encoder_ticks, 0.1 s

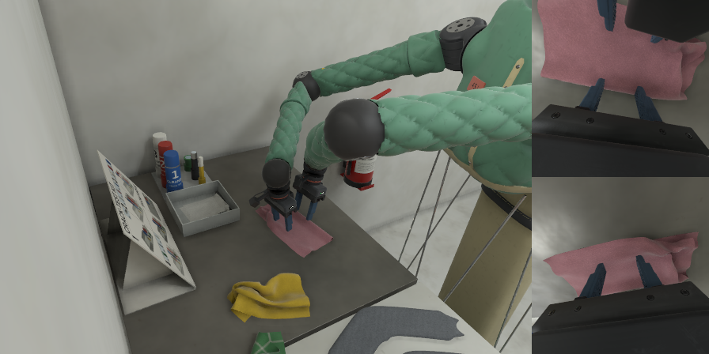R joints 61 37 -88 103 70 -88 -139, 657 -112 36, -17 -8 -98, 45 -89 0, 54. L joints 89 2 -127 104 -111 63 -42, 575 -154 37, 16 8 -98, 45 -89 0, 54. Torso joints 860. Base. Camera 915 818 838, -17 -82 -55, -98 18 3
2739,2464,1046,3220,2844,1044,467,54,3063,2068,608,3237,789,2759,1570,54,860,0,0,2048

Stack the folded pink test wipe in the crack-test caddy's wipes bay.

2734,2462,1043,3211,2839,1050,463,54,3054,2066,604,3228,783,2756,1570,54,860,0,0,2048
